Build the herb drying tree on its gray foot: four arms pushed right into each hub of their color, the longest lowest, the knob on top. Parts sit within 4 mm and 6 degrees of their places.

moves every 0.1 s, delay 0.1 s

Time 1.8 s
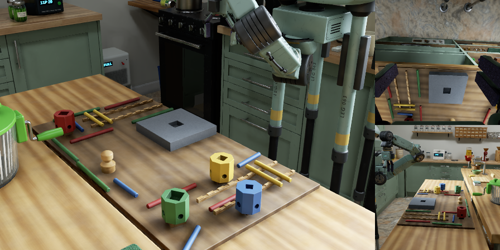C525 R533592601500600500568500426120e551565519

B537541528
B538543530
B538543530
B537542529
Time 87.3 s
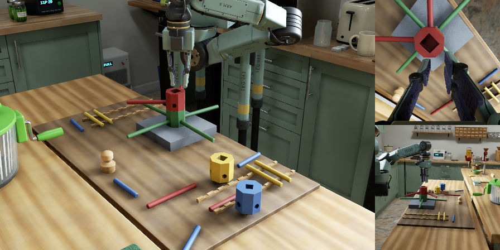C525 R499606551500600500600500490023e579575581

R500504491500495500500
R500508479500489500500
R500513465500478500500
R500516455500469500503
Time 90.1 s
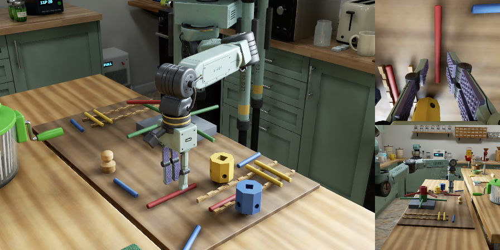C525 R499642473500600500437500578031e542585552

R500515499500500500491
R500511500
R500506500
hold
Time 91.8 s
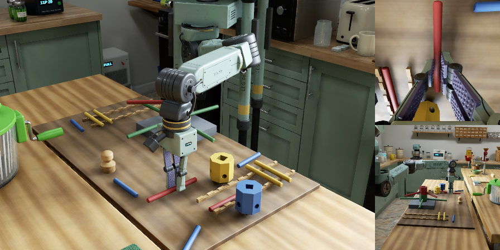C525 R499642474500600500437500578011e543586552

R496478548500484500500
R495478557501479500500e536484524
R494479560501475500500e535495521
R494480561501473500500e532501519
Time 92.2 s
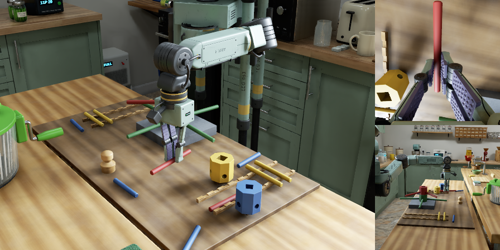C525 R497633494500600499420501560011e555577561

R494481560501473500500e527498519
R494482560502474501500e522492521
R494484557502478501500e519497517
R495488552501482500500e517499515
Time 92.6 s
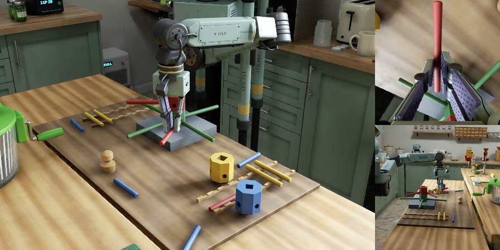C525 R494625519500600499404500526011e567575569

R496493540501487500500
R497498527502493500500
R498500515501497500500
R499501506
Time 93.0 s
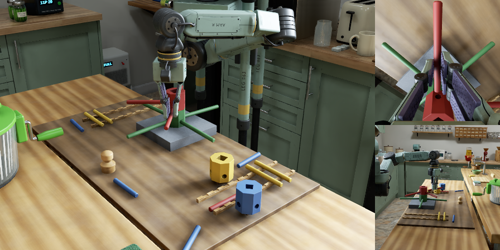C525 R493623534500600499401500511011e572574575

hold
hold
R501500501
R501500503501500501500
R501500504
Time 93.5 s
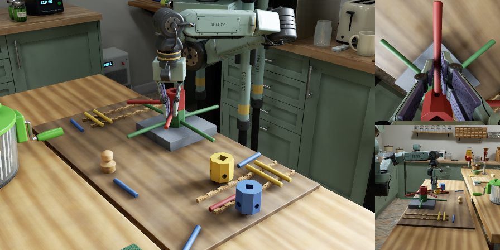C525 R493623535500600499401500511011e573574575

R501500504
R500500504
R500500505
R501500505
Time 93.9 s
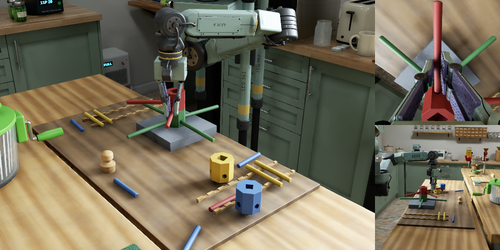C525 R493623537499600500401499511011e574574576

R501500505
R501500506
R500500506
R500500505
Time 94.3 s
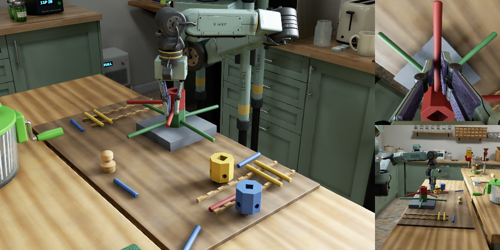C525 R493623539499600500401499511011e575574577

R501500505
R501500505
R500500505
R500500505
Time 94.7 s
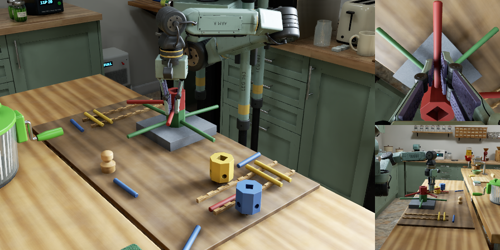C525 R494623541499600500401499511011e576574578

R501500505
R501500504
hold
R500500501
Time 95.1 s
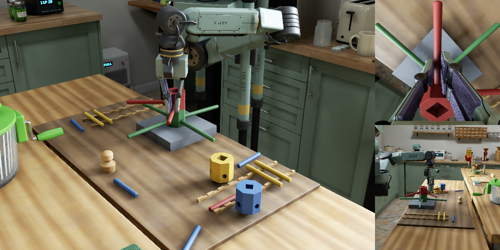C525 R494623543499600500401499511011e576574579

hold
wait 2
R500500500500500500512
hold
hold
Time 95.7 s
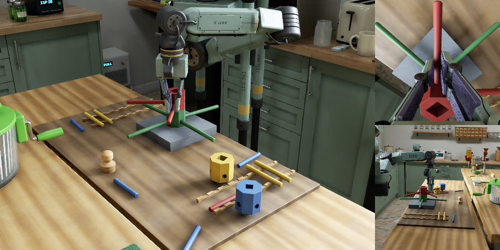C525 R494623543499600500401499511011e576574579

hold
hold
hold
R500491500
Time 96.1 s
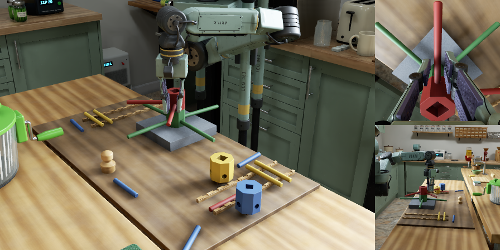C525 R494623543499600500401499511023e576574579

R502483497
R509484485
R517492471500502500493
R523499459500504500500
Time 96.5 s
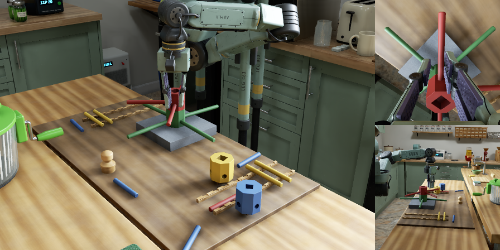C525 R496618539499600500401499511023e576572580

R527501451500505500487
R530502447500505499500
R530503446499506499496
R530504447499507500500
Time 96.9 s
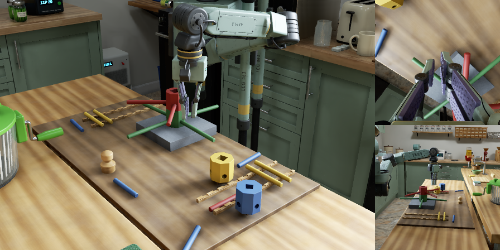C525 R508618519499600501402499518009e575576576

R529505447499507500493
R530507446499507499500
R530508446499507499500
R529511448499507500500
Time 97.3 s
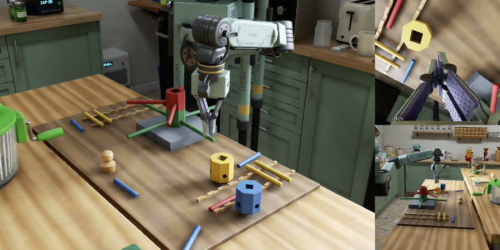C525 R520621496499600501404499528000e571581569

R528514449499507500500
R527521451498506499500
R524528455498505499500
R517534467498504499500
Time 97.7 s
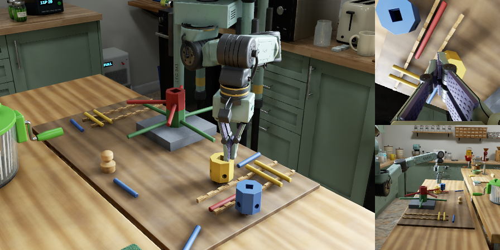C525 R533629474499600501407499537000e557588558

R510534480499503499500
R505527490
R501518497
R500508499
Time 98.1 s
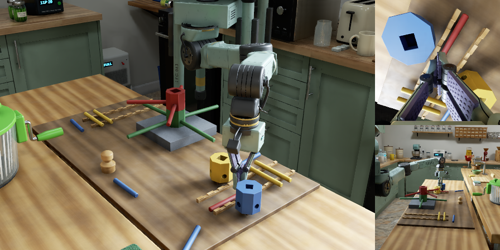C525 R536640468500600501408499540000e554593555

R500502500499500500500
hold
hold
R499505500500499500500
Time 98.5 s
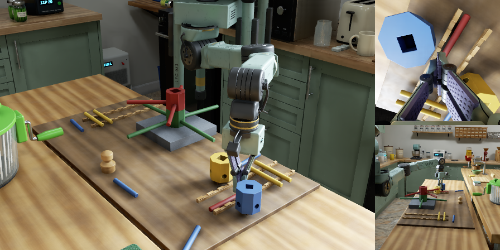C525 R536641468500600500408500540000e555594555

R499510500
R500513500500499500500
R500510500
R500507500
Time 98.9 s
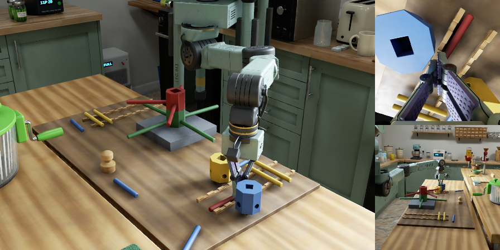C525 R536645468500600500408500539000e556595555

R500504500
hold
hold
R498503502
R497503504
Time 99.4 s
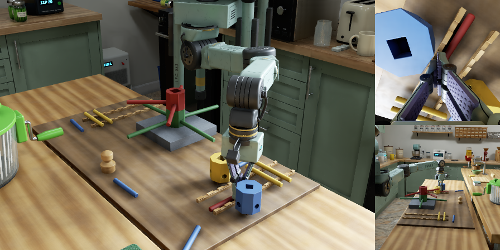C525 R535646468500600500408500539000e556596555

R496503505
R496503506
R496503506
R496503505
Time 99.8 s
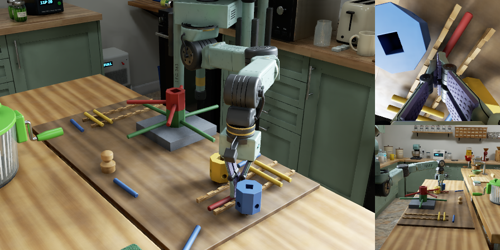C525 R534646470500600500408500538000e559596557

R496503505
R496503506
R496503505
R497503505
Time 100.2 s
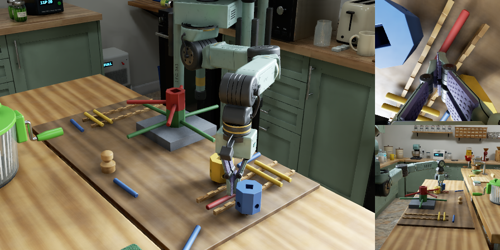C525 R532646472500600500408500538000e560596558

R498503503
hold
R500501501
R500499500
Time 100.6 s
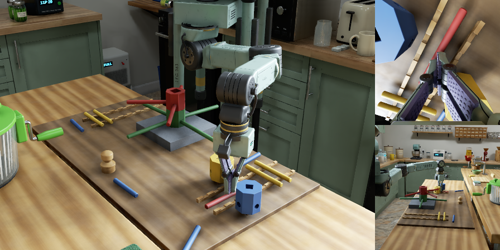C525 R531646474500600500408500538000e561596558

R501496500
R500492500500501500515
R500492499500507500500
R501496499500513500500
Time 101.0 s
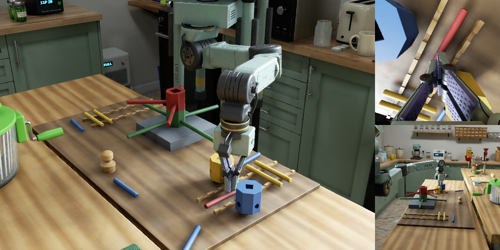C525 R531644474500600500408500539000e561595558

R501499499500517500500
R501499499500517500500
R501498498500517500500
R501499498500517500500
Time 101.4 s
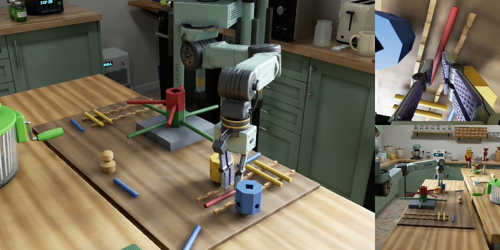C525 R532643473500600500418500558015e561594558

R502499498500517500500
R502499498500516500500
R501499499500510500500
hold
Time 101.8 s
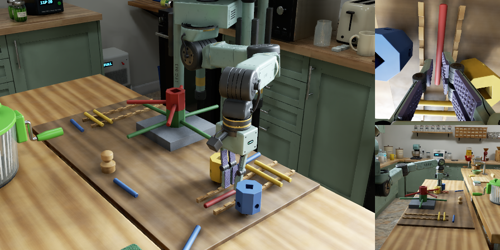C525 R532643472500600500435500576015e560595557

hold
hold
R499503501
R499506502
R499510502
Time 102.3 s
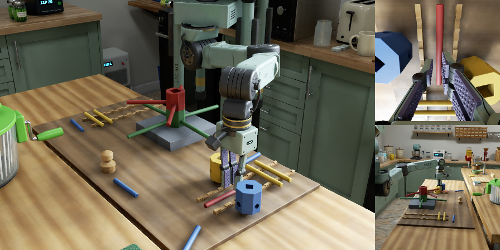C525 R532643473500600500437500578015e560595558

R499510501
R499509500
R500507500
hold
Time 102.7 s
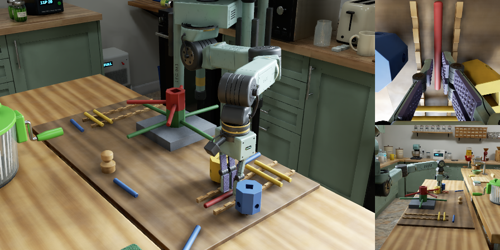C525 R532647473500600500437500578015e561597558

R500502500
hold
R500501500500500500491
R500500500
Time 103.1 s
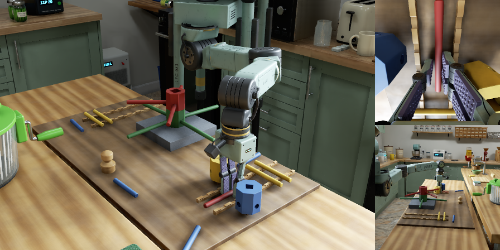C525 R532648473500600500437500578015e561597558

hold
hold
hold
hold
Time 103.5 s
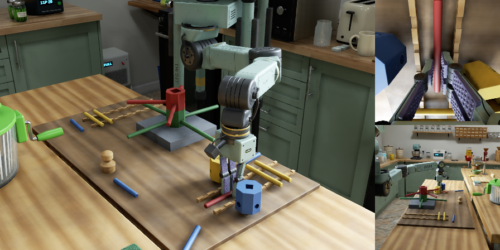C525 R532648473500600500437500578011e561597558

hold
hold
R500489500
R500476500
R499460500
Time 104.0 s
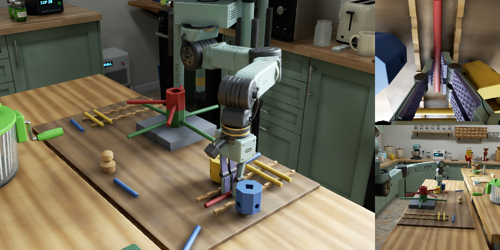C525 R532647473500600500437500578011e561596558

R499452502
R498456513500498500500
R497465526500494500500
R495477542500480500500
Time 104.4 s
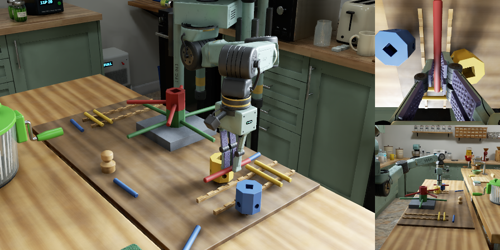C525 R531629475500600500436500577011e559588559

R493486553501466500500
R492493557501458500500
R492497553501455501500e529492530
R492500548501454501500
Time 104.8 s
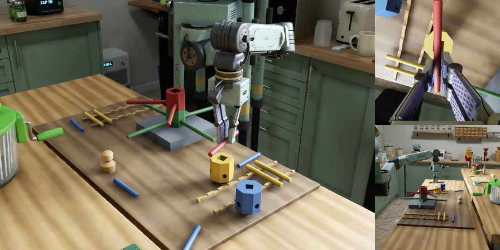C525 R529622495501600499411501545011e573581571

R493502546502453501500
R493501545501453501500
R494502544501454501500
R494502544501453501500e516496526
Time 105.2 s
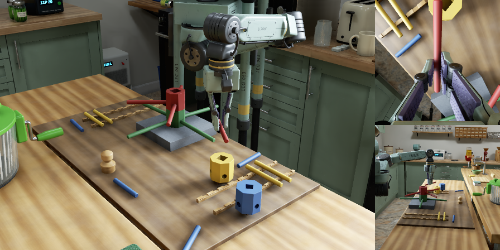C525 R526622514501600499402500480011e582576584

R493502545501453501500e516501523
R492503547501453501500e516504523
R492502549501454501500e513497527
R492503551501457501500e513503525
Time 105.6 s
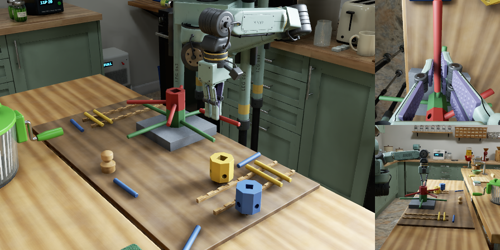C525 R523623535500600499441499419011e590574597

R493502550501462500500e511499526
R495502539501473500500e508497522
R496502527501483501500e506502513
R497501515501491501500e505509502
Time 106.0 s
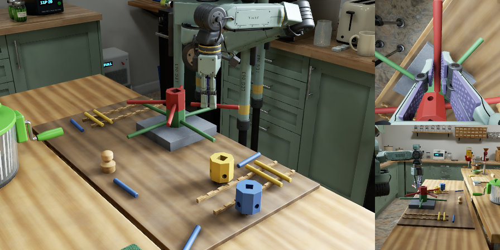C525 R520623552501600499481499402011e593574605

R499501507e503511496
Re501507496
hold
hold
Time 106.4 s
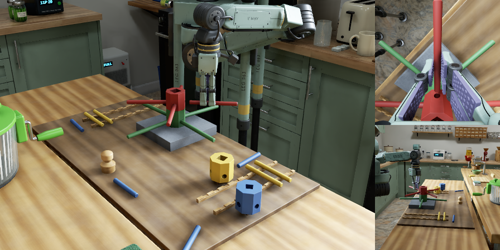C525 R520623556500600500489500401011e594577605

hold
R499500500
R497500501
R495500502
R494499501
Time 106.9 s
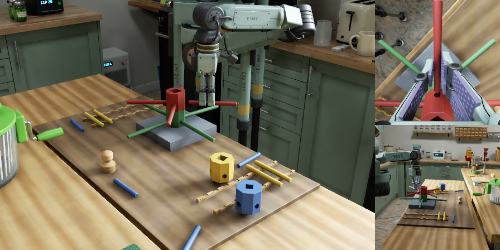C525 R519623556500600500489500401011e594577605

R494499501
R495500500
R495501500
R495500500
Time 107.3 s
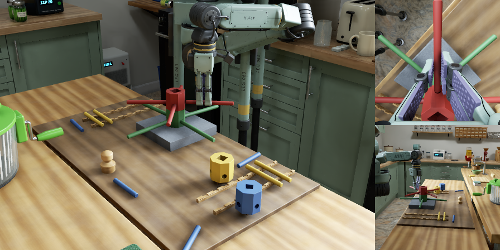C525 R517623557500600500489500401011e593576604

R494500501
R494500501
R495500501
R495500500
